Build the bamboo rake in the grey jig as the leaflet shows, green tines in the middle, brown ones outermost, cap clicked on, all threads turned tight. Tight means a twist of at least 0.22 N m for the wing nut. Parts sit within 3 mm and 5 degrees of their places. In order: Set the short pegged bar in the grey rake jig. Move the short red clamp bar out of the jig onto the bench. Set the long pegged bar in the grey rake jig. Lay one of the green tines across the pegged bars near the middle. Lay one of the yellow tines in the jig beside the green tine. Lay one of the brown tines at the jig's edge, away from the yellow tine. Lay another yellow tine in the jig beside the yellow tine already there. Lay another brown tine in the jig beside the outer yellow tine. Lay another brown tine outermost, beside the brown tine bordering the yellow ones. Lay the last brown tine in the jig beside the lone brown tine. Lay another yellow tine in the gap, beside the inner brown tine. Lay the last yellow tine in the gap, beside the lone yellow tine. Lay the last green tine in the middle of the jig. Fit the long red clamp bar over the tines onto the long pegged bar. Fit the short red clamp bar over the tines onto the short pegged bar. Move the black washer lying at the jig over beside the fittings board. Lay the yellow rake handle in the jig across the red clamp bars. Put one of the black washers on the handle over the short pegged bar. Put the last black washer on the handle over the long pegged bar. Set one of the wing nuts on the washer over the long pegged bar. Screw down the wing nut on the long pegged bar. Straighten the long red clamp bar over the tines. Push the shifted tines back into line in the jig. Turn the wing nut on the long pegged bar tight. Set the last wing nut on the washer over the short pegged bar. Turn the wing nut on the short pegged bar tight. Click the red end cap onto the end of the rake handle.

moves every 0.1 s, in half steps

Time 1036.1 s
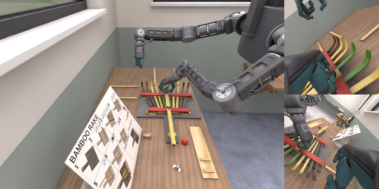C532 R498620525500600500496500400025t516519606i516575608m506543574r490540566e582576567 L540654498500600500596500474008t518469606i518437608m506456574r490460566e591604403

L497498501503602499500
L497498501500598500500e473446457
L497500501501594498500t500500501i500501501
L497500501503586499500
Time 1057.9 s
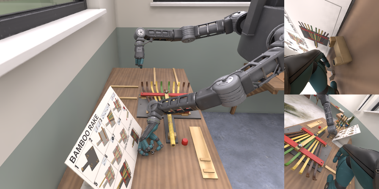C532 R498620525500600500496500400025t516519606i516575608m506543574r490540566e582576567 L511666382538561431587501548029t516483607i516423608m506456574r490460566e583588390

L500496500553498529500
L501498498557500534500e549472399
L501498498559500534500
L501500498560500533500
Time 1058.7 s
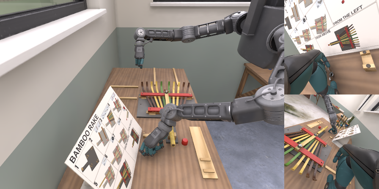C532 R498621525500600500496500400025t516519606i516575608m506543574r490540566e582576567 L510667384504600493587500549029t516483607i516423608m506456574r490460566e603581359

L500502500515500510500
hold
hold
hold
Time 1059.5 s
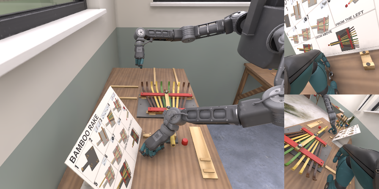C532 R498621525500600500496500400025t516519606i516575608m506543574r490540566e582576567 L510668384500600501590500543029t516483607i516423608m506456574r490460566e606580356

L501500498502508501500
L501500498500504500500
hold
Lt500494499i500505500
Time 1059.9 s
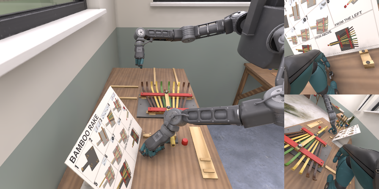C532 R498620525500600500496500400025t516519606i516575608m506543574r490540566e582576567 L510668384500600501592500540029t516483607i516423608m506456574r490460566e607580356

hold
Li500505500
Li501505500
Lt500503500i500501500
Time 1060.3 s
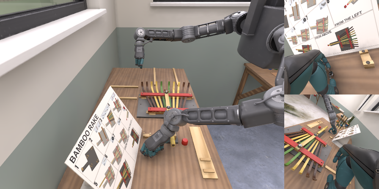C532 R498620525500600500496500400025t516519606i516575608m506543574r490540566e582576567 L510668384500600501591500540021t516478606i517429608m506456574r490460566e607580356

Lt500501500i500502499m500500499r500500499
Lt500497499i500503498m500500497r500500497
Lt501495499i501505498
Lm500500497r500500497
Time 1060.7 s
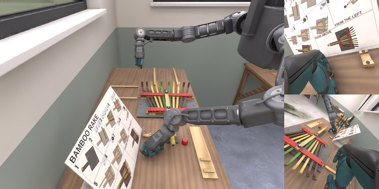C532 R498620525500600500496500400025t516519606i516575608m506543574r490540566e582576567 L510668384500600501591500540020t517478606i517430607m506456571r490460563e607580356

Lt501494499i501507499m500500497r500500497
Lt500494499m500500497r500500497
Lm500500497r500500497
Li501507498m500500497r500499497
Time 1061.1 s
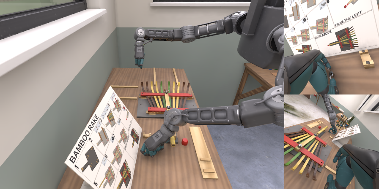C532 R498620525500600500496500400025t516519606i516575608m506543574r490540566e582576567 L510668384500600501591500540019t517478607i517431608m507456567r490459559e607580356

L500498500m500500497
L500488500
L500474500m500500497r500499498
L501452503e505474485
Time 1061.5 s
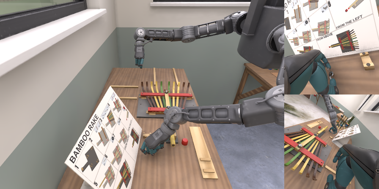C532 R498620525500600500496500400025t516519606i516575608m506543574r490540566e582576567 L510664384500600501591500540019t517477607i517431608m507456564r490458557e607579355

L503436511501504498500
L512424538500516500500
L525426569500528500500
L538446602500538500500
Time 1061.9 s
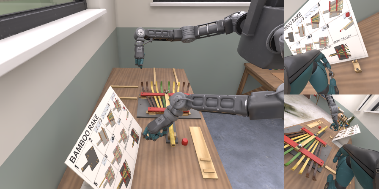C532 R498620525500600500496500400025t516519606i516575608m506543574r490540566e582576567 L514650394500600501596500528019t517477607i517431608m507456563r490458556e610573351

L542466620501546498500
L546484629501550498500e490500506
L547494632502552501500e483502511
L549500633502552501500e478510518
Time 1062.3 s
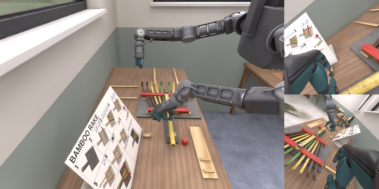C532 R498620525500600500496500400025t516519606i516575608m506543574r490540566e582576567 L524647420500600501600500492019t517477607i517431608m507456563r490458556e608572352

L549500633500552500500e470512523
L547502627500550500500
L545504619500546500500
L538508602501540498500
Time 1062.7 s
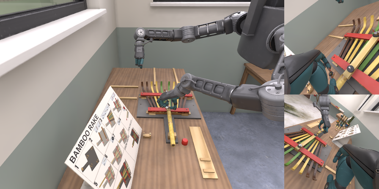C532 R498620525500600500496500400025t516519606i516575608m506543574r490540566e582576567 L534647445500600500591500459019t517477607i517431608m507456563r490458556e602576357

L530510583503532499500
L518512552502522501500
L512512529500512500500
L505508512
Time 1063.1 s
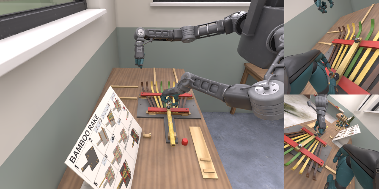C532 R498620525500600500496500400025t516519606i516575608m506543574r490540566e582576567 L538650455500600500585500447019t517477607i517431608m507456563r490458556e598579362

L502502505
hold
hold
L498504499
L498510499499502502500
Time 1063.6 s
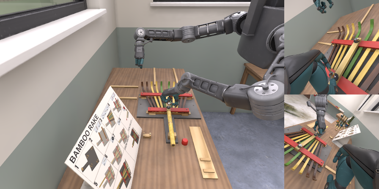C532 R498620525500600500496500400025t516519606i516575608m506543574r490540566e582576567 L538650456500600501585500447019t517477607i517431608m507456563r490458556e598579362

L498512499e495500504
L500512500499500502500e495500504
L500510500
L500510500
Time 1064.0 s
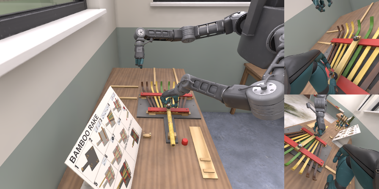C532 R498620525500600500496500400025t516519606i516575608m506543574r490540566e582576567 L537652456499600500584501446019t517477607i517431608m507456563r490458556e597579363

L500506500
hold
hold
L499500502500518500500
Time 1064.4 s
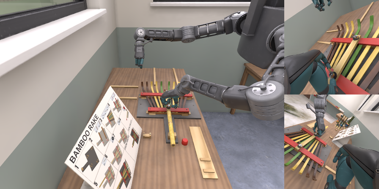C532 R498620525500600500496500400025t516519606i516575608m506543574r490540566e582576567 L537653456499600500584501446019t517477607i517431608m507456563r490458556e597580363

L499500502500538500500
L499500502500552500500e486462497
L499500502501558498500
L499500502501562498500
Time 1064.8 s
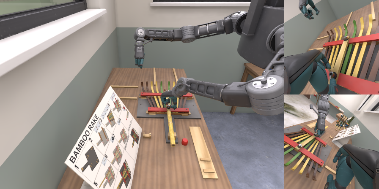C532 R498620525500600500496500400025t516519606i516575608m506543574r490540566e582576567 L537653456499600500563501422019t517477607i517431608m507456563r490458556e595573363

L499500502502562501500
L499500502502560501500
L499500502500562500500
L499500502500570500500
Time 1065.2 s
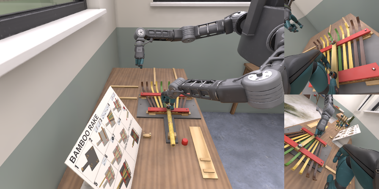C532 R498621525500600500496500400025t516519606i516575608m506543574r490540566e582576567 L537653456499600501525501403019t517477607i517431608m507456563r490458556e591571366

L501500503500578500500
L501498503500584500500
L501500503500586500500
L501500503501572498500
